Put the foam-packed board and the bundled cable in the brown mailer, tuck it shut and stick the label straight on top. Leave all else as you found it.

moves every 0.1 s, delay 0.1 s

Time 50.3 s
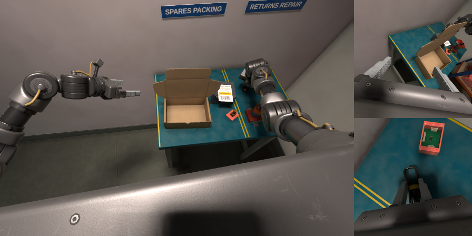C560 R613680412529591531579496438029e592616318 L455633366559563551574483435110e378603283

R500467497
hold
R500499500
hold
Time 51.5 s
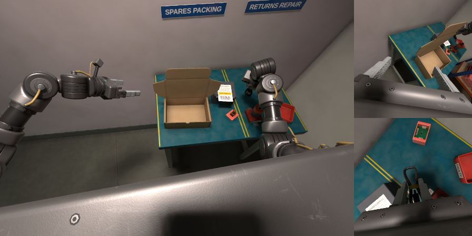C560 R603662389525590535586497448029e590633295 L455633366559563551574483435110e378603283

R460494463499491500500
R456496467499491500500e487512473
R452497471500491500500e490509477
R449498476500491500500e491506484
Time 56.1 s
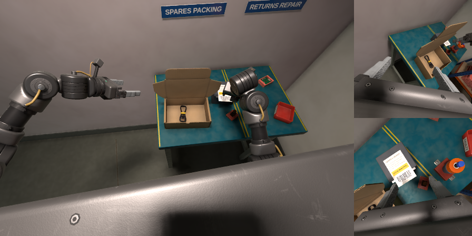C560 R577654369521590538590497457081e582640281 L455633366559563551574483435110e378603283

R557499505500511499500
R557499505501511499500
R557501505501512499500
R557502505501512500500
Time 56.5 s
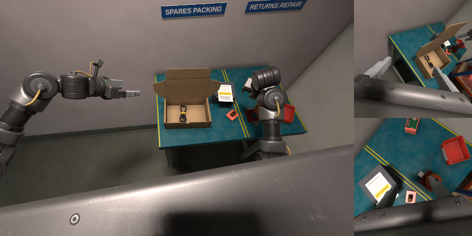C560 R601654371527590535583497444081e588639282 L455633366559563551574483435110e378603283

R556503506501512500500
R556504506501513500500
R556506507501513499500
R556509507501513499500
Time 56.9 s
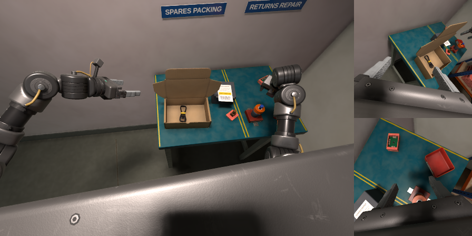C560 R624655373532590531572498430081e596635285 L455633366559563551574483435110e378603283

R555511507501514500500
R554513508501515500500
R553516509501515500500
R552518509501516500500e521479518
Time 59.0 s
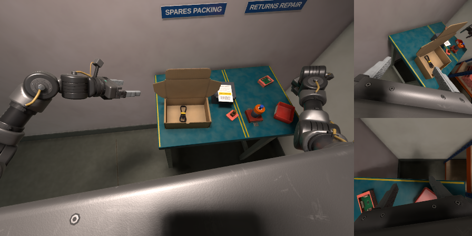C560 R670670381543589515534500406081e615618301 L455633366559563551574483435110e378603284

R496501505 L496503504 B538502549
B537502547
R498500502 B528501534
B513500514
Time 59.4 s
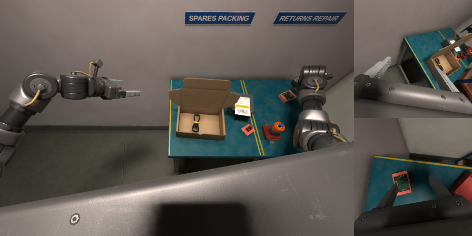C561 R670670380543589515534499406081e615618300 L455634366559563550574482435110e378603281

R506497491 L505494492
hold
R502498494
hold
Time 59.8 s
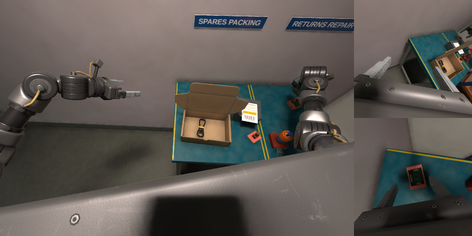C560 R670670380543589515534499406081e615618301 L455633366559563551574483435110e377603283

hold
hold
hold
hold
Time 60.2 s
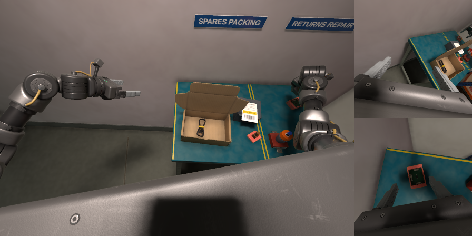C561 R670670380543589515534499406081e616618299 L455634366559563550574482435110e379603281

hold
hold
R503514500
R508526497
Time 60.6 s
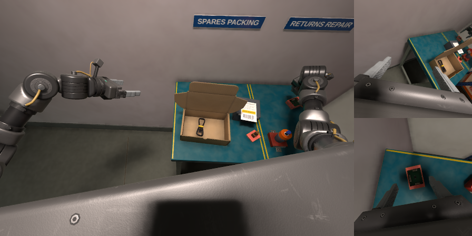C560 R670670381543589515534500406081e615618301 L455633366559563551574483435110e378603283

R511530495500500501500
R509526497
R507523499
R504519501
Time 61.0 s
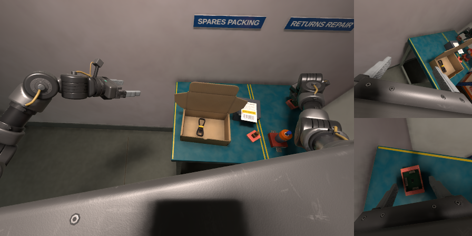C560 R673681379542589515534500406081e615616304 L455633366559563551574483435110e378603283

R502510501
R501503500
hold
R501500499500501500464
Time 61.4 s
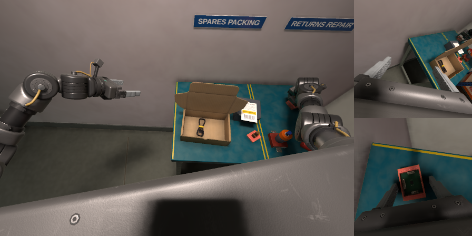C560 R675686379542589515534500406081e615613306 L455633366559563551574483435110e378603283

R500500500
R500499501500500500500
hold
hold
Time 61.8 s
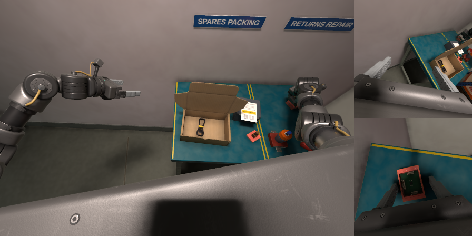C560 R675686379542589515534500406081e615613306 L455633366559563551574483435110e378603283

hold
hold
hold
hold
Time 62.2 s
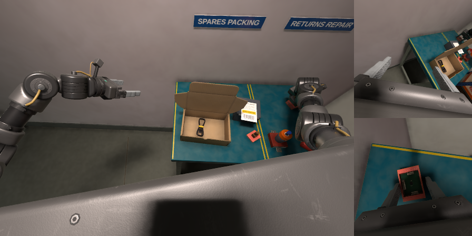C560 R675686379542589515534500406057e615613307 L455633366559563551574483435110e378603283

hold
R499499500
R499489500
R497476499
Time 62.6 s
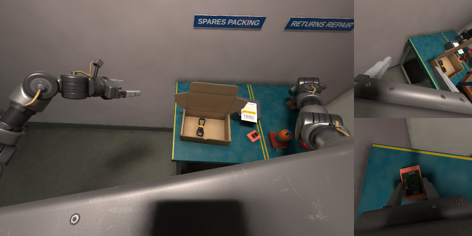C560 R675686379542589515534500406049e615613306 L455633366559563551574483435110e378603283

R493464495
R490461491
R492473493
hold
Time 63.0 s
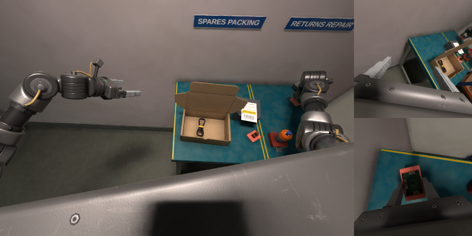C560 R672673378542589515534500406048e616618299 L455633366559563551574483435110e378603283

hold
hold
hold
R482494487500496500500
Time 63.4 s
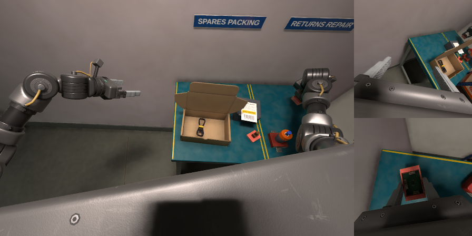C560 R672671377542590515534500406048e616619298 L455633366559563551574483435110e378603283

R463489474500492500500
R452488466500490500500
R453488466500489500500
R453490468499488500500
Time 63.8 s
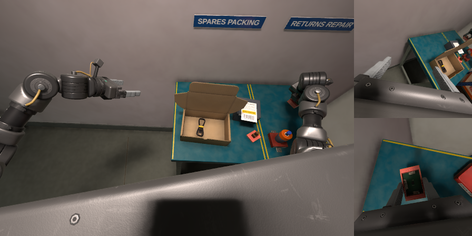C560 R660667369541589519542500409048e611628286 L455633366559563551574483435110e378603283

R451491469499488500500
R450491471499488500500e472520467
R449491471500488500500e472517468
R448492473500488501500e473514470
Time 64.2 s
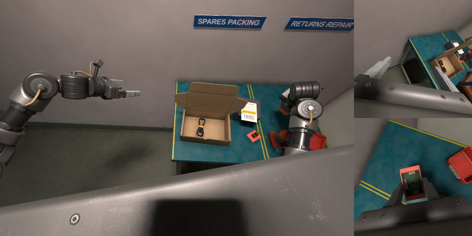C560 R640663357537589525557500418048e600638272 L455633366559563551574483435110e378603283

R447493474499488501500e474511471
R446495476499487500500e475509473
R445496478500487500500e477507473
R444497479500486501500e480506474
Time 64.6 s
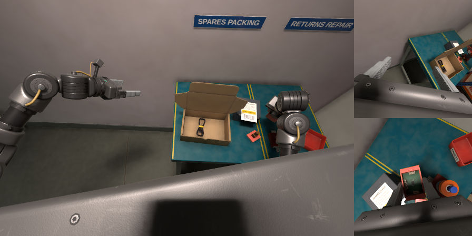C560 R619660347532589531570499428048e590643260 L455633366559563551574483435110e378603283

R443497480500486501500e484503476
R443499483499486500500e487502479
R441500485499485500500e490501483
R441502488500485501500
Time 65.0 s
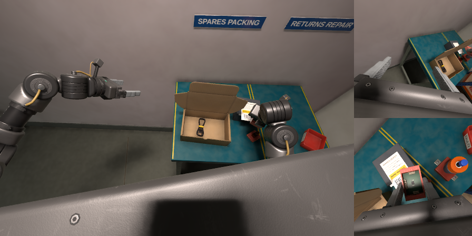C560 R596659339526589537582499443048e584644250 L455633366559563551574483435110e378603283

R440503490500485501500
R439505493500485501500
R441507495500484501500
R446511497499485501500
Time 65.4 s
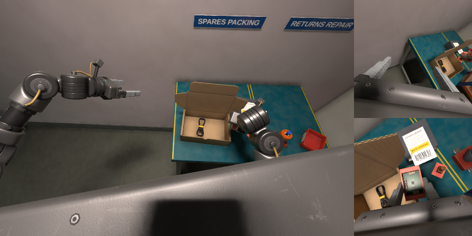C560 R573660335518589541592499461048e583644247 L455633366559563551574483435110e378603283

R453515499499487501500
R468525501500492501500
R482535500500496501500
R493541500500498501500
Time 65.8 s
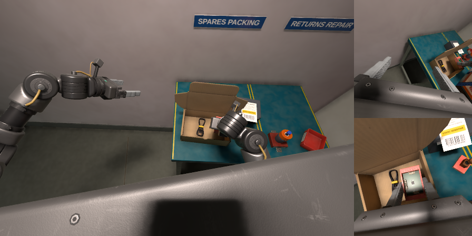C560 R554666335511589543597499477048e586644251 L455633366559563551574483435110e378603283

R498542499
R500534499
R501526499499500500517
R500515499
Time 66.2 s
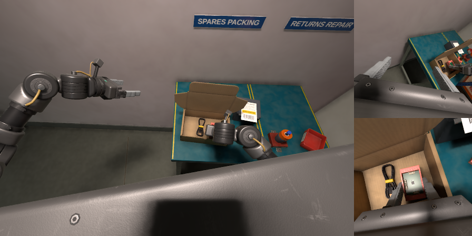C560 R552681335510589544598500478048e605637265 L455633366559563551574483435110e378603283

R501507499
hold
R500501499
hold
